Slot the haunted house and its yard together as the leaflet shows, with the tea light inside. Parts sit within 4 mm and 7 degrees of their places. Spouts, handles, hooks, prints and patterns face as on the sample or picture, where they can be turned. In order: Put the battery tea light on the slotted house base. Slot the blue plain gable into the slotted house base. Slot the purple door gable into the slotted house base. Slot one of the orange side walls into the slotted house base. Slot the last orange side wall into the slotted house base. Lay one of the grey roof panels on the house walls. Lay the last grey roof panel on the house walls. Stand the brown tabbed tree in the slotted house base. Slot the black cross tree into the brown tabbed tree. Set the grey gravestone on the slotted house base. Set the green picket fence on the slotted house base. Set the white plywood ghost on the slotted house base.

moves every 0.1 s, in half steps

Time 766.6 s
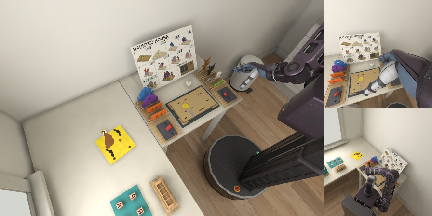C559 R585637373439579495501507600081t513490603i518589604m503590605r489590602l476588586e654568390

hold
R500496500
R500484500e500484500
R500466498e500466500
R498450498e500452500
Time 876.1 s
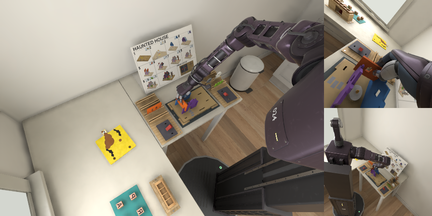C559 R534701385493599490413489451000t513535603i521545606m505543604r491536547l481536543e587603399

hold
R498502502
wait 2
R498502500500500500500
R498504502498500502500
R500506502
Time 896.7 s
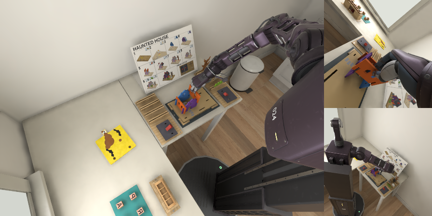C559 R552694395483598503418487444000t513533603i519544605m505544605r491536547l482535543e613599399

R498512498
R500514498
R498514498
R498514498
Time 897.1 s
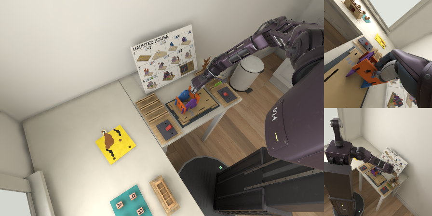C559 R552696395483598503418487444000t513533603i519544605m505544605r491536547l482535543e612601398

R498514498
R498514498
R498514498500500500500
R498514498
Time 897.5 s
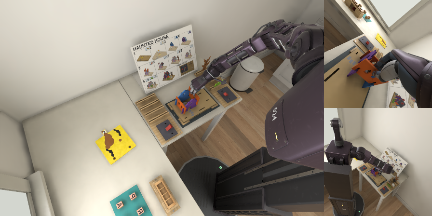C559 R552699395483598503418487444000t513533603i519544605m505544605r491536547l482535543e612603397

R498514498
R498514500
R498514498
R500514498
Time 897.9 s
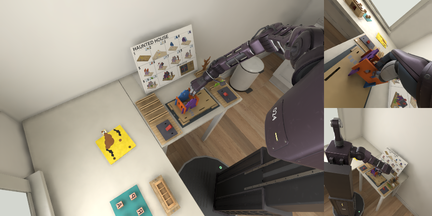C559 R552701395482598503418487444000t513533603i519544605m505544605r491536547l482535543e611606396

R500514498
R498514500
R498514498
R498514498
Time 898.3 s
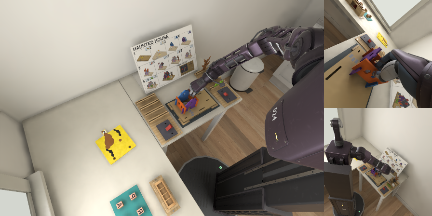C559 R552703395482598503418487444000t513533603i519544605m505544605r491536547l482535543e610608395

R500514498
R498514498
R498516500
R498516498
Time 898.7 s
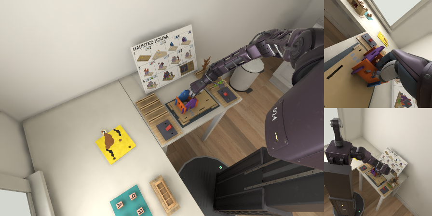C559 R552706395483598503418487444000t513533603i519544605m505544605r491536547l482535543e609610393

R498514498
R498514498
R498512500
hold
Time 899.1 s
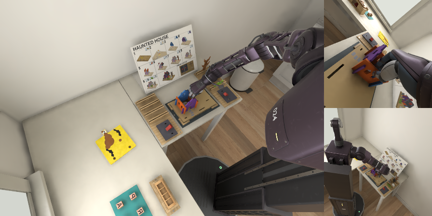C559 R552708395482598503418487444000t513533603i519544605m505544605r491536547l482535543e608612392

R498500498
hold
hold
hold
hold
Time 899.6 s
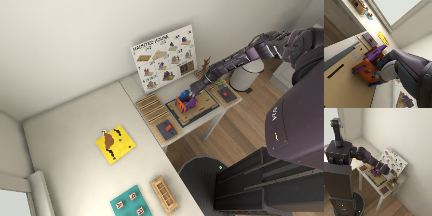C559 R552708395483598503418487444000t512533603i519544605m505544605r491536547l482535543e608612392

hold
R500500500t502521490i498488494m499488493
Rt500504499i500498499m500498499
Rt500498500i500502500m500502500
Rt500497500i498504500m501504500
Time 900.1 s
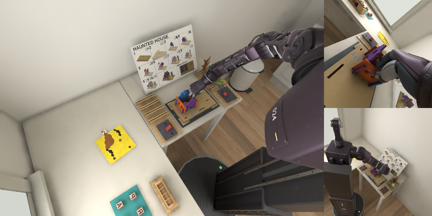C559 R552708395483598503418487444002t513531604i520545605m505545605r491536547l482535543e608612392

Rt500493500i499508500m500509500r500499501l500499501
Rt500486500i500515499m500515499r500500503
Rt500491501i500512500m500511500r500498505l500499502
Ri500507500r500499503l501499505
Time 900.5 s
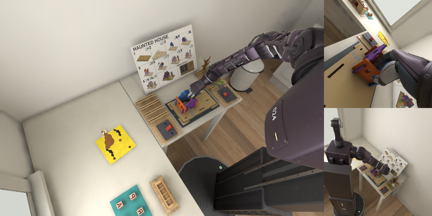C559 R552708395483598503418487444026t513520604i520558605m505558605r491535550l482534544e608612392

Rr500498503l501499504
Rr500499503l500500503
Rl500500501
R498498498l500500501
R500494498r500500501
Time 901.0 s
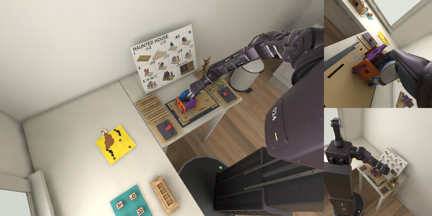C559 R552708395483598503418487444028t513519605i520560605m505559605r492533554l482534549e608612392

R501488496r500500501
R505478497
R507462497l500499501
R508448499
